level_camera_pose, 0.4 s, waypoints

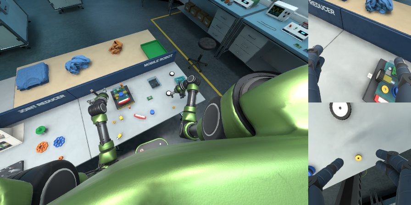R 209 804 449, -1 100 1, 100 1 3, 60, tips 0 -39 145, 12 38 147, -12 38 147. L -431 689 389, -66 58 48, 59 0 81, 126, tips 0 75 145, 12 -74 147, -12 -74 147. Base. Camera 1800, 1 90 43, 100 -1 0
R552701362499600501600501503060t500500500i500500500m500500500 L392672347434558548559500581126t500500500i500500500m500500500 B500500500

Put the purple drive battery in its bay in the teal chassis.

R554702363499600500600501503060 L394672348434558548559501581126 B534404500
